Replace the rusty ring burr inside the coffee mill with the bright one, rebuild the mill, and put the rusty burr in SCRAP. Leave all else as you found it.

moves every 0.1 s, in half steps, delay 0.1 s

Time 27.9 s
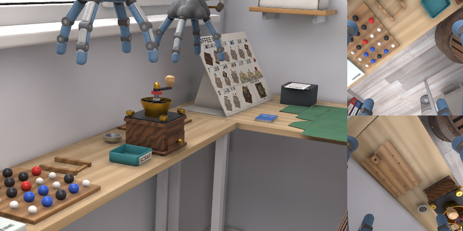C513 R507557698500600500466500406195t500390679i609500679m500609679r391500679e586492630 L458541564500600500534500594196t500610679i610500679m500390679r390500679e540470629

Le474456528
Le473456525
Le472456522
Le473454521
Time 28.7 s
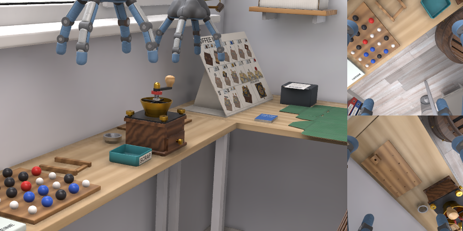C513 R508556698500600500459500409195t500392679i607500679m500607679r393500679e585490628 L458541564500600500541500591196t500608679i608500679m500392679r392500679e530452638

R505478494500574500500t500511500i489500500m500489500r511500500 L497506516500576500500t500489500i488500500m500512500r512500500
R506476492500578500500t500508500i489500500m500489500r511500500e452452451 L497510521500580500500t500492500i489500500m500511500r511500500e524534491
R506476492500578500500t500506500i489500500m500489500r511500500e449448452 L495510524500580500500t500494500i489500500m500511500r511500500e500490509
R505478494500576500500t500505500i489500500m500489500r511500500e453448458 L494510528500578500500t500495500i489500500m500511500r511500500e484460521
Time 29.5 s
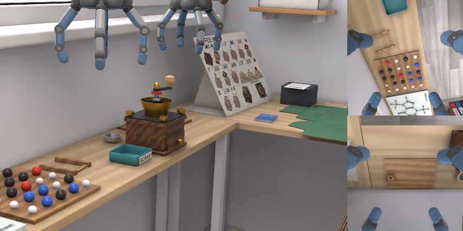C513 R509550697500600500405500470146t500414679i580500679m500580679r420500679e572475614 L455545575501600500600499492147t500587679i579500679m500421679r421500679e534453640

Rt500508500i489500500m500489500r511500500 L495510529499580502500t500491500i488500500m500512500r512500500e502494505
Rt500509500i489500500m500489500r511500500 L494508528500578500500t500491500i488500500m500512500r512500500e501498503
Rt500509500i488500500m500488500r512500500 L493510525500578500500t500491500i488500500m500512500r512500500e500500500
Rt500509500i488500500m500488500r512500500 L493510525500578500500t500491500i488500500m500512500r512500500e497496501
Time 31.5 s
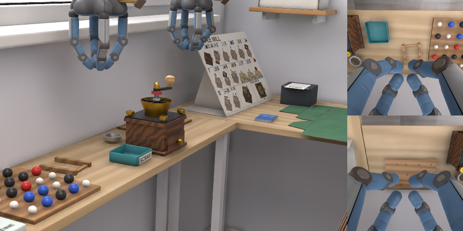C513 R509550697500600500405500469031t500472678i523500678m500523678r477500678e572475614 L452550585500600500531500405014t500518678i516500679m500484679r484500679e535450642

R502522501t500521490i474500484m500474484r526500484e496526505 L502522501t500497499i495500498m500505498r504500498e496524498
R502536501t500497502i505500502m500505502r495500502e496538505 L502536501t500487494i486500491m500514491r514500491e496538498
R502546501t500493505e496542505 L502546501t500498500i502500501m500498501r498500501e497546497
R503550499i514501507r486501507e498544504 L503548499t500498499i496500498m500504498r504500498e498546495
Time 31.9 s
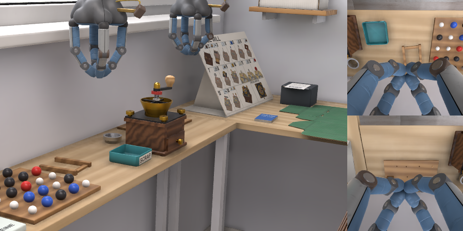C513 R509559697500600500405500469024t500477678i521500677m500521677r479500677e573483614 L452559585500600500531500405007t500514677i512501677m500488677r488501677e535458642

R503546499e498542504 L503544499t500502501i501499501m500500501r500499501e497544497
R503538499m500502501e497540503 L503538499t500501502i504500502m500497502r497500502e496540498
R503538499e497540503 L504538500t500501502m500496502e496540498
R502536501e496540505 L502536501m500497501e496540498
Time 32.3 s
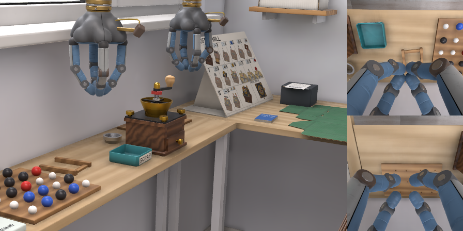C513 R509568697500600500405500469029t500476679i524500678m500524679r476500678e573492614 L452568585500600500531500405010t500516679i514501678m500486679r486501678e535468642

R502538501e496540505 L502538501e497542497
R502538501e497538503 L502538501e496540498
R503536499e495538502 L503536499e496538498
R503528499e493536501 L503528499e497536501
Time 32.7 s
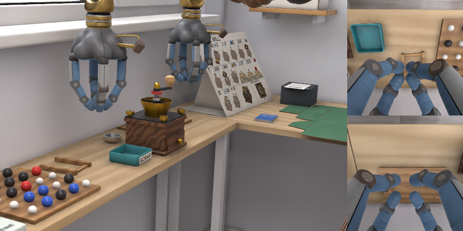C513 R509577697500600500405500469029t500476679i524500678m500524679r476500678e573501614 L452577585500600500531500405012t500516679i516501679m500484679r485501679e535476642

R502516501e493528501 L503516499e497524503
R502504501
L502498501
hold
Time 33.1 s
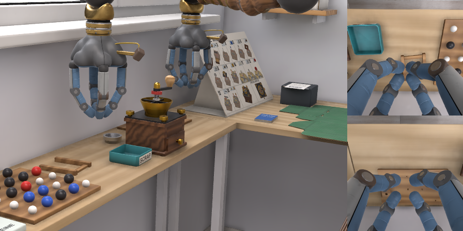C513 R509578697500600500405500469029t500476679i524500678m500524679r476500678e572505614 L452578585500600500531500405012t500516679i516501679m500484679r485501679e535479642

hold
hold
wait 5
Re507510510
Re524530524
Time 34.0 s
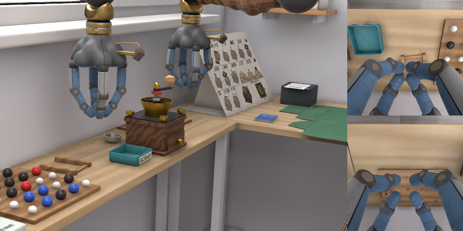C513 R509579697500600500405500469029t500476679i524500678m500524679r476500678e573506614 L452579585500600500531500405012t500516679i516501679m500484679r485501679e535479642

Re537544535
Re539546540
Re537542544
Re534540545
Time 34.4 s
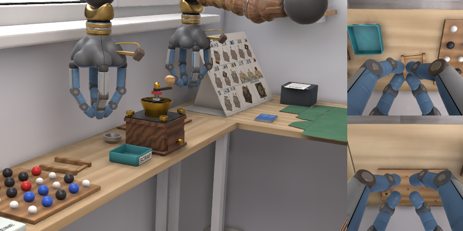C513 R509579697500600500405500469029t500476679i524500678m500524679r476500678e582515622 L452578585500600500531500405012t500516679i516501679m500484679r485501679e535479642

Re533538548
Re532536550
Re530532549
Re529528551
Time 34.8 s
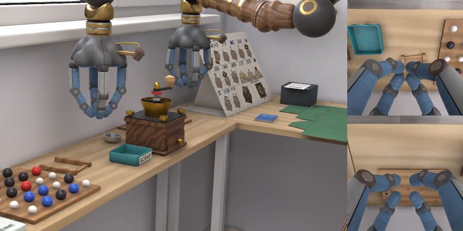C513 R509579697500600500405500469029t500476679i524500678m500524679r476500678e590523633 L452579585500600500531500405012t500516679i516501679m500484679r485501679e535479642

Re527526552
Re524524553
Re524522553
Re522518552
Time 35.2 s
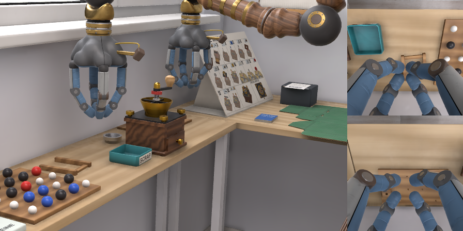C513 R509579697500600500405500469029t500476679i524500678m500524679r476500678e597529645 L452579585500600500531500405012t500516679i516501679m500484679r485501679e535479642

Re519516549
Re516512547
Re514510542
Re511508538
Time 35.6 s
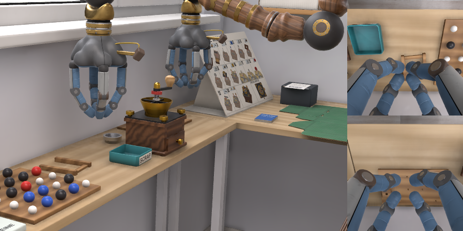C513 R509579697500600500405500469029t500476679i524500678m500524679r476500678e602532656 L452578586500600500531500405012t500516679i516501679m500484679r485501679e535479642

Re509506533
Re506504525
hold
hold
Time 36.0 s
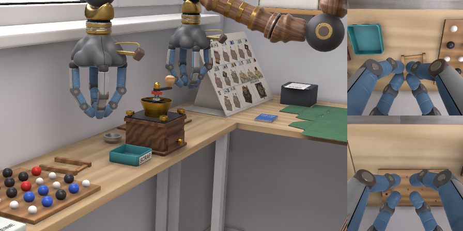C513 R509579697500600500405500469029t500476679i524500678m500524679r476500678e604534662 L452579586500600500531500405012t500516679i516501679m500484679r485501679e535479642

hold
hold
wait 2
R501498498
R500496500
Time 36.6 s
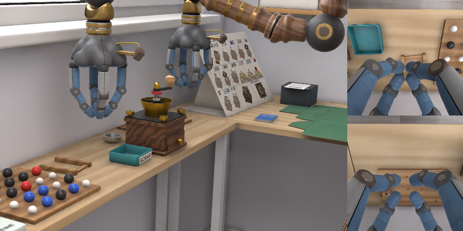C513 R509579697500600500405500469029t500476679i524500678m500524679r476500678e604534662 L452579586500600500531500405012t500516679i516501679m500484679r485501679e535479642

R498496499e493498501
R498496499501500503500
R497496501
R496494498
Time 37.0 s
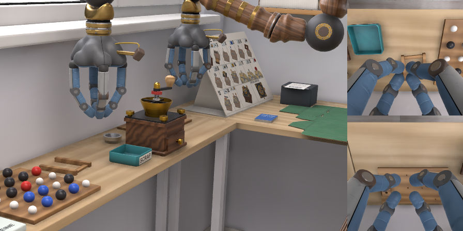C513 R508578697499600500405499469029t500476679i524500678m500524679r476500678e604534663 L452579586500600500531500405012t500516679i516501679m500484679r485501679e535479642

R496494498e489498499
R496494498e491500505
R497494501501500503500e492500503
R496492500e491498500
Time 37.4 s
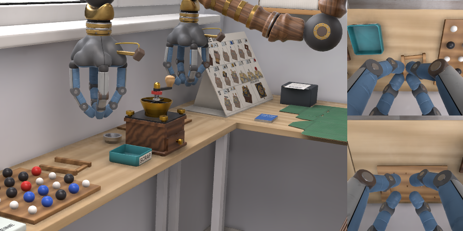C513 R506577697498600500405498469029t500476679i524500678m500524679r476500678e603534664 L452579586500600500531500405012t500516679i516501679m500484679r485501679e535479642

R494492499e488498501
R493492501499500502500e488498501
R493492501e490498502
R493492501501500503500e491498505
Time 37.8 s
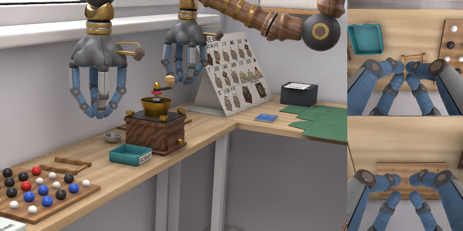C513 R504575698497600500405497469029t500476679i524500678m500524679r476500678e602533665 L452579586500600500531500405012t500516679i516501679m500484679r485501679e535479642

R495492502e493498506
R495492502501500503500e493498506
R495492502e491498505
R495492502e490500507
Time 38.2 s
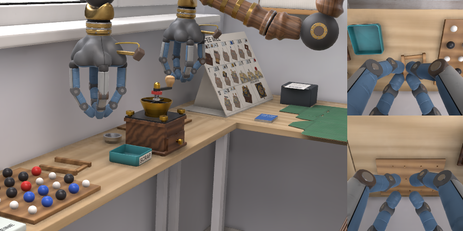C513 R503574698496600501405496469029t500476679i524500678m500524679r476500678e601533667 L452579586500600500531500405012t500516679i516501679m500484679r485501679e535479642

R495492502501500503500e492500507
R495494502e494498508
R495492502e492498507
R497492503501500503500e491498509
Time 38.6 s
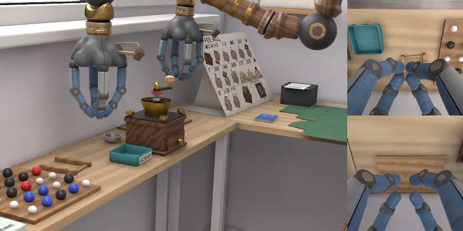C513 R501572699495600501405495469029t500476679i524500678m500524679r476500678e600533669 L452579586500600500531500405012t500516679i516501679m500484679r485501679e535479642

R497494503e493500510
R497494503e493498510
R497494503e493498510
R497494501e495498511
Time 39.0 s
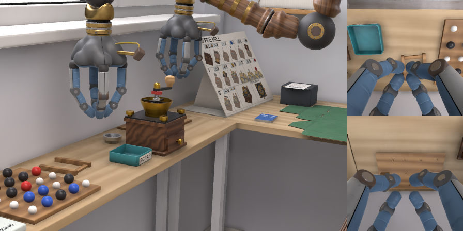C513 R500571700494600502405495469029t500476679i524500678m500524679r476500678e600533671 L452579586500600500531500405012t500516679i516501679m500484679r485501679e535479642

R499496502502500501500e496500509
R501496503e498500510
R501496503e497500512
Re497498512
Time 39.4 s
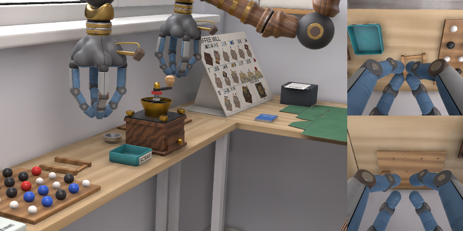C513 R500571701494600503405495469029t500476679i524500678m500524679r476500678e600533673 L452579586500600500531500405012t500516679i516501679m500484679r485501679e535479642

R502498501
R502500501e499500511
R502500501e500500513
R504500502e499500513
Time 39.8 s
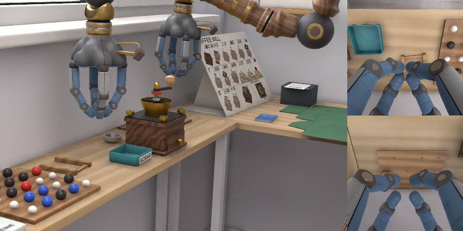C513 R500571701494600503405495469029t500476679i524500678m500524679r476500678e601533676 L452579586500600500531500405012t500516679i516501679m500484679r485501679e535479642

R504500500e499500511
R506500501e501500512
R505502498e501498512
R505502498501500498500e499498511
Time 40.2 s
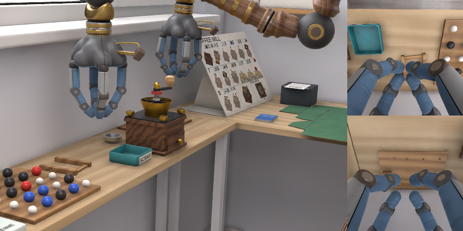C513 R500571702494600503405495469029t500476679i524500678m500524679r476500678e602533678 L452578586500600500531500405012t500516679i516501679m500484679r485501679e535479642

R507502499e499500511
R507502499e500500509
R508504497e502500510
R506504496e502500510
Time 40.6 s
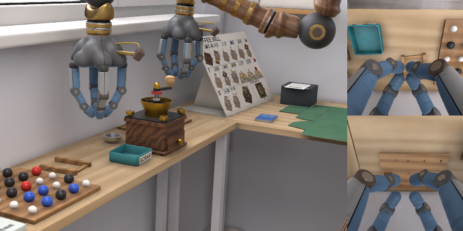C513 R502572701495600503405496469029t500476679i524500678m500524679r476500678e603534679 L452579586500600500531500405012t500516679i516501679m500484679r485501679e535479642

R508504497499500497500e500500509
R509504495e500498509
R509504495e502498510
R509504495e502500510
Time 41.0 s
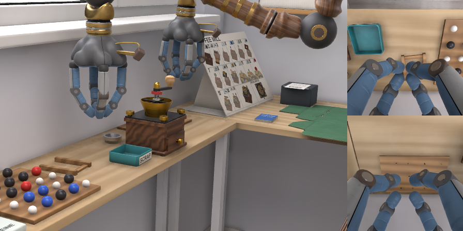C513 R503574701496600503405497469029t500476679i524500678m500524679r476500678e605534681 L452579586500600500531500405012t500516679i516501679m500484679r485501679e535479642

R509504495498500499500e500500509
R509506495499500497500e500500509
R509506495e500498509
R509504495e501500507
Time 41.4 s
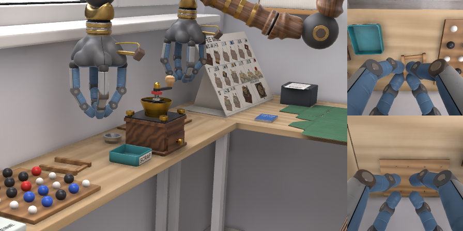C513 R505575700497600502405498469029t500476679i524500678m500524679r476500678e606534682 L452579586500600500531500405012t500516679i516501679m500484679r485501679e535479642

R509504495498500499500e501500507
R510504493e500500509
R508504493499500497500
R507504494
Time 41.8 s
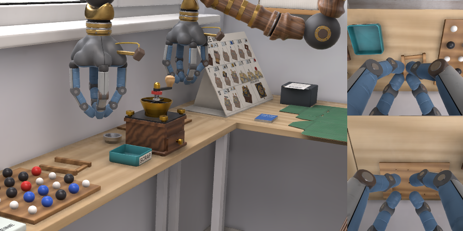C513 R507577699499600501405499469029t500476679i524500678m500524679r476500678e607534682 L452579586500600500531500405012t500516679i516501679m500484679r485501679e535479642

R507504494
R507504494498500499500e503498508
R507502494e501498512
R508502497e500498509
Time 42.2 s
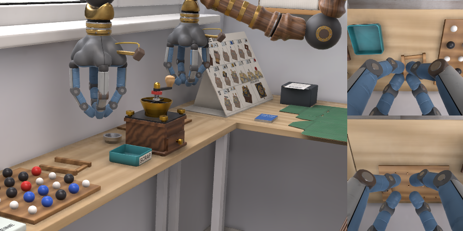C513 R508578698499600500405499469029t500476679i524500678m500524679r476500678e608534682 L452578586500600500531500405012t500516679i516501679m500484679r485501679e535479642

R507502494e498500508
R504502495
R504502495498500499500
R504502495
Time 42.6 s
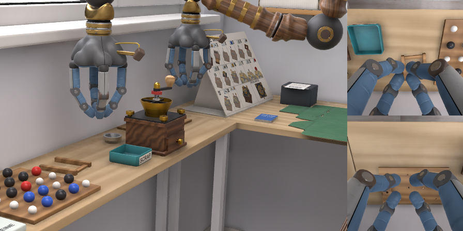C513 R509578697499600500405499469029t500476679i524500678m500524679r476500678e609534682 L452579586500600500531500405012t500516679i516501679m500484679r485501679e535479642

R504500495
R504500495
R503500497501500498500
hold
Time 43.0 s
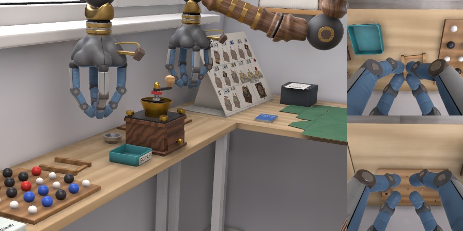C513 R509579697500600500405500469029t500476679i524500678m500524679r476500678e609534682 L452579586500600500531500405012t500516679i516501679m500484679r485501679e535479642

hold
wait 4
R502498496
hold
hold
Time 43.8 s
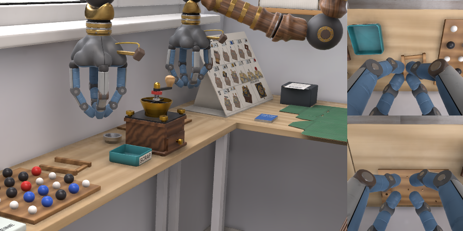C513 R509579697500600500405500469029t500476679i524500678m500524679r476500678e609534682 L452579586500600500531500405012t500516679i516501679m500484679r485501679e535479642

hold
Re500498515
hold
Re500496524
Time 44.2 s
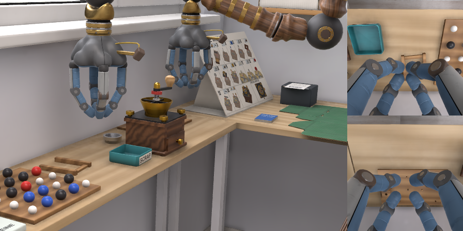C513 R509579697500600500405500469029t500476679i524500678m500524679r476500678e609534683 L452579586500600500531500405012t500516679i516501679m500484679r485501679e535479642

Re501496531
Re502496534
Re501494536
Re500492542
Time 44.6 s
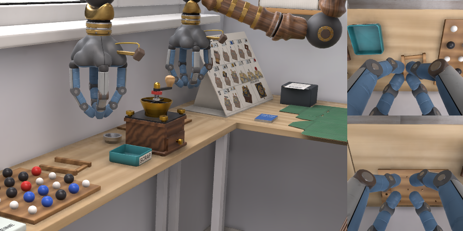C513 R509579697500600500405500469029t500476679i524500678m500524679r476500678e610533689 L452579586500600500531500405012t500516679i516501679m500484679r485501679e535479642

Re501492547
Re501490551
Re501488555
Re499484559
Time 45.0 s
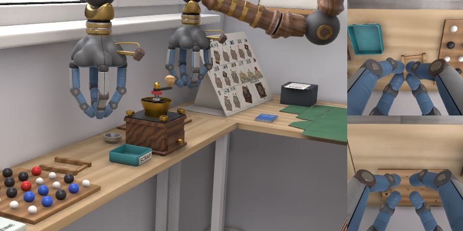C513 R509579697500600500405500469029t500476679i524500678m500524679r476500678e611532699 L452579586500600500531500405012t500516679i516501679m500484679r485501679e535479642

Re498482561
Re496480562
Re495478564
Re493474563
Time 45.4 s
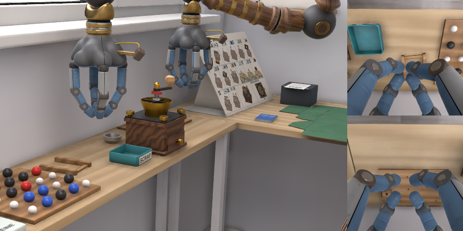C513 R509579697500600500405500469029t500476679i524500678m500524679r476500678e610527712 L452579586500600500531500405012t500516679i516501679m500484679r485501679e535479642

Re491472562
Re489470561
Re487466560
Re486464559
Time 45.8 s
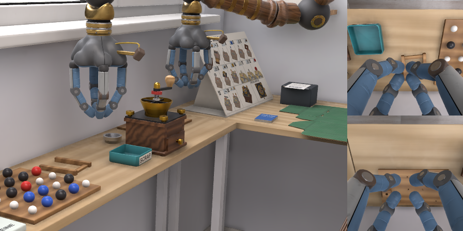C513 R509579697500600500405500469029t500476679i524500678m500524679r476500678e609521725 L452578586500600500531500405012t500516679i516501679m500484679r485501679e535479642

Re483462556
Re481460555
Re479458554
Re477456553
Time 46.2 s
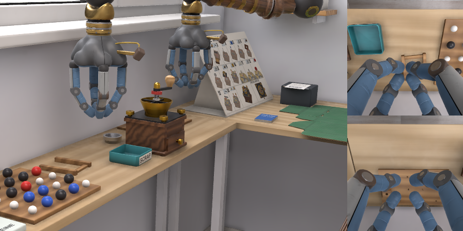C513 R509579697500600500405500469029t500476679i524500679m500524679r476500678e605512738 L452579586500600500531500405012t500516679i516501679m500484679r485501679e535479642

Re476454551
Re475456544
Re484472526
hold
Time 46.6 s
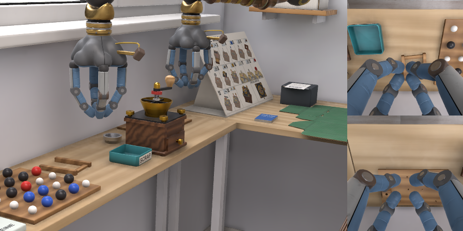C513 R509579697500600500405500469029t500476679i524500679m500524679r476500678e600503746 L452578586500600500531500405012t500516679i516501679m500484679r485501679e535479642

hold
hold
Le509520491
Le522546481
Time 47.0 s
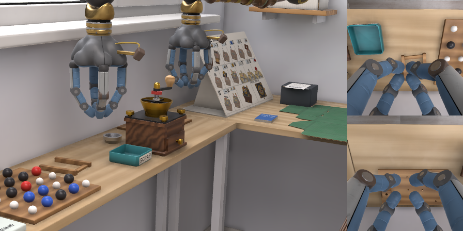C513 R509579697500600500405500469029t500476679i524500679m500524679r476500678e601503746 L452578586500600500531500405012t500516679i516501679m500484679r485501679e536481642

Le528558473
Le528558469
Le525554465
Le522554462
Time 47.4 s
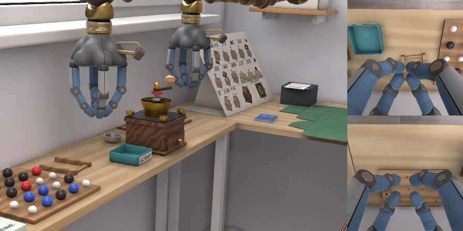C513 R509579697500600500405500469029t500476679i524500679m500524679r476500678e601503746 L452578586500600499531499405012t500516679i516501679m500484679r485501679e543494635

Le520552461
Le519550458
Le517548455
Le515544454
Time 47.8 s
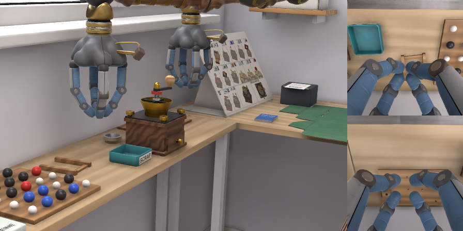C513 R509579697500600500405500469029t500476679i524500679m500524679r476500678e601503746 L452578586500600499531499405012t500516679i516501679m500484679r485501679e548505626

Le513542453
Le511540452
Le508538449
Le506534448
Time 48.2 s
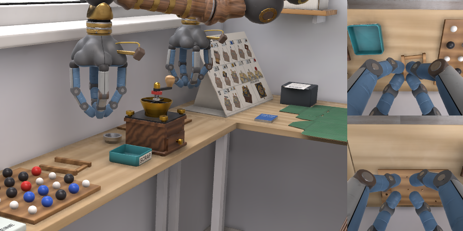C513 R509579697500600500405500469029t500476679i524500679m500524679r476500678e601504746 L452578586500600499531499405012t500516679i516501679m500484679r485501679e552515615

Le506530450
Le503528451
Le502526453
Le499522453
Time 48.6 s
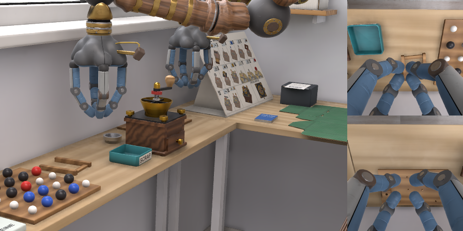C513 R509579697500600500405500469029t500476679i524500679m500524679r476500678e601503746 L452578586500600499531499405012t500516679i516501679m500484679r485501679e554521604

Le499520453
Le499518455
Le497516459
Le496512461
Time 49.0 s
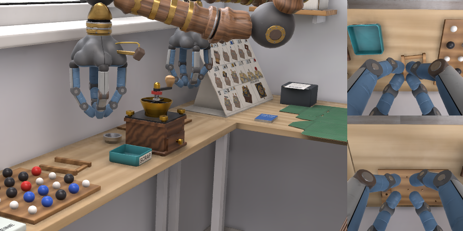C513 R509579697500600500405500469029t500476679i524500679m500524679r476500678e601504746 L452578586500600500531499405012t500516679i516501679m500484679r485501679e554526594

Le495510463
Le495508467
Le495508469
L501498498e494506471
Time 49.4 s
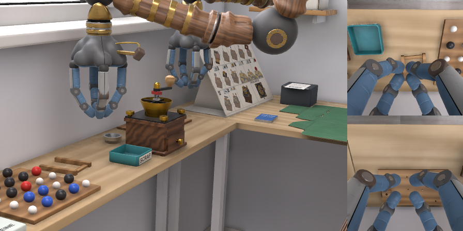C513 R509579697500600500405500469029t500476679i524500679m500524679r476500678e601503746 L452578586500600500531500405012t500516679i516501679m500484679r485501679e554528585

Le493506472
Le495504473
Le494504475
Le495502478
